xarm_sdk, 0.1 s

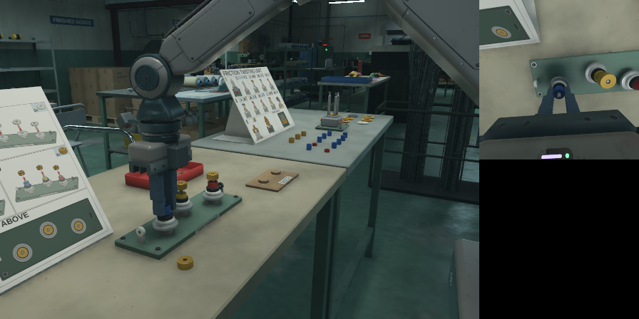R 631 53 65, -1 1 -100, -2 -100 -1, 20. Base. Camera 232 543 326, 44 -86 -27, -89 -46 0
arm.set_servo_cartesian([630.7, 52.8, 65.5, -179.4, 0.4, -1.2])
arm.set_gripper_position(158)
base.move(0.0, 0.0, 0.0)

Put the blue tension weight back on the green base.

arm.set_servo_cartesian([630.8, 52.9, 63.5, -179.4, 0.4, -1.2])
arm.set_gripper_position(0)
